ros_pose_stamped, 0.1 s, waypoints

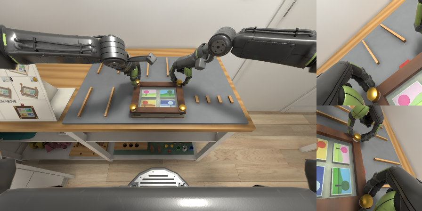R 502 -97 73, -1 -1 -100, 56 83 -1, 30, tips 15 25 124, 24 69 125, 6 69 125, -10 40 66, -22 39 60. L 503 98 75, -1 0 -100, -100 8 1, 30, tips 15 -24 124, 23 -69 126, 6 -69 126, -10 -40 66, -22 -39 59. Base. Head 0 54. Camera 95 0 450, 59 0 -81, 0 -100 0
right_pose: {position: {x: 0.5024, y: -0.0966, z: 0.0735}, orientation: {x: -0.294, y: -0.956, z: 0.005, w: 0.006}}
right_gripper: {position: 0.0297}
right_thumb: {thumb_x: 0.0151, thumb_y: 0.0246, thumb_z: 0.1241}
right_index: {index_x: 0.0237, index_y: 0.0693, index_z: 0.1253}
right_middle: {middle_x: 0.0062, middle_y: 0.0693, middle_z: 0.1248}
right_ring: {ring_x: -0.0101, ring_y: 0.0398, ring_z: 0.0661}
right_little: {little_x: -0.0216, little_y: 0.0387, little_z: 0.0595}
left_pose: {position: {x: 0.5033, y: 0.0980, z: 0.0747}, orientation: {x: 0.680, y: -0.733, z: -0.002, w: 0.002}}
left_gripper: {position: 0.0302}
left_thumb: {thumb_x: 0.0148, thumb_y: -0.0241, thumb_z: 0.1241}
left_index: {index_x: 0.0233, index_y: -0.0694, index_z: 0.1257}
left_middle: {middle_x: 0.0063, middle_y: -0.0691, middle_z: 0.1256}
left_ring: {ring_x: -0.0096, ring_y: -0.0405, ring_z: 0.0656}
left_little: {little_x: -0.0217, little_y: -0.0393, little_z: 0.0592}
base: {forward: 0.0000, left: 0.0000, turn_left: 0.000}
head: {pan: -0.002, tilt: 0.942}

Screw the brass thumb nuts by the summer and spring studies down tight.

right_pose: {position: {x: 0.5024, y: -0.0986, z: 0.0735}, orientation: {x: -0.123, y: -0.992, z: 0.006, w: 0.005}}
right_gripper: {position: 0.0292}
right_thumb: {thumb_x: 0.0143, thumb_y: 0.0244, thumb_z: 0.1241}
right_index: {index_x: 0.0237, index_y: 0.0693, index_z: 0.1252}
right_ring: {ring_x: -0.0103, ring_y: 0.0400, ring_z: 0.0652}
right_little: {little_x: -0.0207, little_y: 0.0393, little_z: 0.0589}
left_pose: {position: {x: 0.5033, y: 0.0960, z: 0.0747}, orientation: {x: 0.794, y: -0.608, z: -0.006, w: -0.001}}
left_gripper: {position: 0.0292}
left_thumb: {thumb_x: 0.0143, thumb_y: -0.0247, thumb_z: 0.1241}
left_index: {index_x: 0.0233, index_y: -0.0693, index_z: 0.1257}
left_middle: {middle_x: 0.0062, middle_y: -0.0690, middle_z: 0.1256}
left_ring: {ring_x: -0.0097, ring_y: -0.0405, ring_z: 0.0657}
left_little: {little_x: -0.0214, little_y: -0.0389, little_z: 0.0582}
base: {forward: -0.0001, left: 0.0000, turn_left: 0.000}
head: {pan: 0.000, tilt: 0.941}
